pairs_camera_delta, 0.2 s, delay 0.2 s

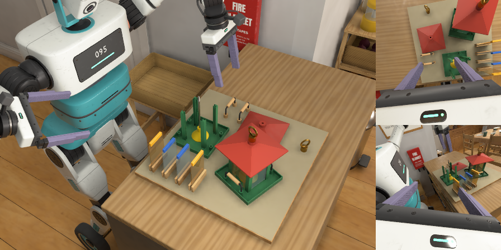R -312 -29 1082, 73 -14 67, 48 80 -36, 128. L 125 -163 1236, 23 77 60, -54 61 -58, 98. Base. Camera 1878, -5 -70 -71

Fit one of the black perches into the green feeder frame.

R: position x=+0 y=+0 z=+0 | L: position x=+54 y=+37 z=+68 rotation rx=+3.7 ry=-4.3 rz=+3.6 | base forward=+0 left=+0 turn_left=+0.0
